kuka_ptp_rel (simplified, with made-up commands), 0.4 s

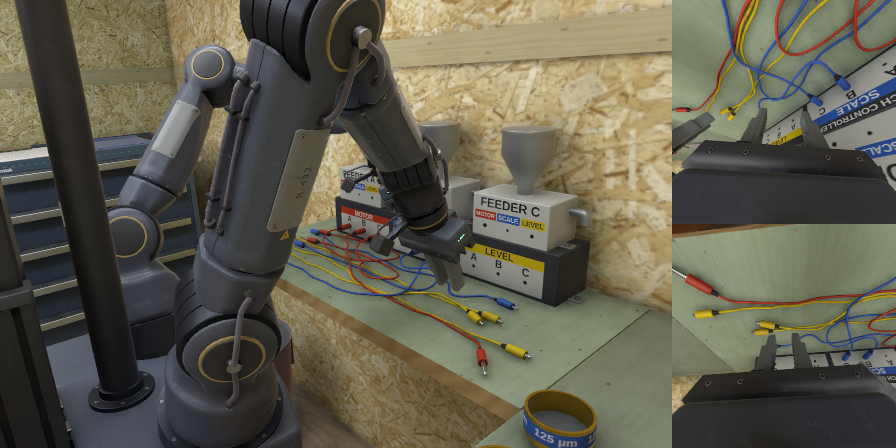R joints 19 10 30 122 -50 36 42, 440 -205 855, 43 1 -90, -2 100 0, 22. L joints -18 40 19 86 -27 46 -8, 523 -64 879, 24 -33 -91, 81 59 0, 48. Torso joints 369. Base. Camera -126 -678 1180, 56 77 -30, 80 -60 -5

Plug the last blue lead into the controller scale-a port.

R: PTP_REL {A1 12.89, A2 -9.43, A3 -6.46, A4 3.35, A5 20.77, A6 -6.57, A7 -33.83}
L: PTP_REL {A1 -3.05, A2 13.49, A3 7.45, A4 -17.09, A5 -1.11, A6 9.32, A7 -14.11}
